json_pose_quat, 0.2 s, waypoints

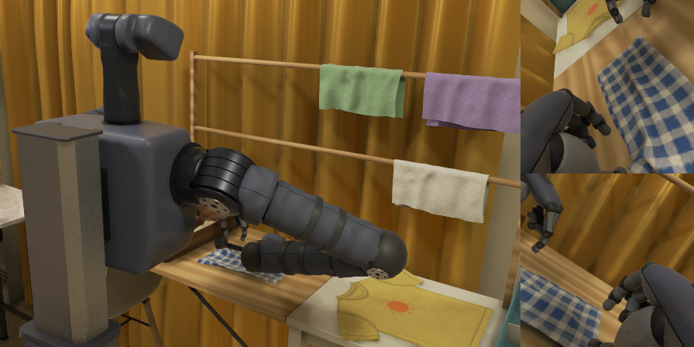R 428 -157 68, 53 19 -83, 84 3 54, 21, tips 15 21 124, 15 72 125, 7 43 74, -10 40 66, -21 39 60. L 555 24 57, 5 -3 -100, -1 100 -3, 25, tips 15 -19 124, 15 -75 125, 6 -44 74, -10 -40 66, -22 -39 59. Base. Camera -715 -689 680, 86 43 -28, 46 -89 4
{"right": {"position": [0.428, -0.157, 0.068], "rotation": [0.137, 0.647, 0.705, 0.257], "gripper": 0.021, "thumb": [0.015, 0.021, 0.124], "index": [0.015, 0.072, 0.125], "middle": [0.007, 0.043, 0.074], "ring": [-0.010, 0.040, 0.066], "little": [-0.021, 0.039, 0.060]}, "left": {"position": [0.555, 0.024, 0.057], "rotation": [0.025, -0.005, 1.000, -0.017], "gripper": 0.025, "thumb": [0.015, -0.019, 0.124], "index": [0.015, -0.075, 0.125], "middle": [0.006, -0.044, 0.074], "ring": [-0.010, -0.040, 0.066], "little": [-0.022, -0.039, 0.059]}, "base": [0.000, 0.000, 0.000]}

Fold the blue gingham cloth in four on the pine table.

{"right": {"position": [0.428, -0.156, 0.069], "rotation": [0.137, 0.634, 0.719, 0.249], "gripper": 0.027, "thumb": [0.015, 0.017, 0.124], "index": [0.015, 0.076, 0.125], "ring": [-0.010, 0.041, 0.065], "little": [-0.021, 0.039, 0.059]}, "left": {"position": [0.555, 0.022, 0.058], "rotation": [0.032, -0.005, 0.999, -0.016], "gripper": 0.028, "thumb": [0.015, -0.017, 0.124], "index": [0.015, -0.076, 0.125], "middle": [0.006, -0.043, 0.074], "little": [-0.021, -0.039, 0.059]}}
